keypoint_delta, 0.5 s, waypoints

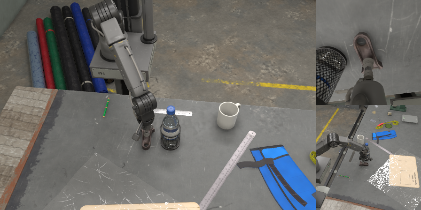R -64 1077 755, 0 100 0, -99 0 13, 40. Base. Camera 1104, -1 76 65, 100 2 0

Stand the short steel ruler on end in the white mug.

R534468582500499501500499501
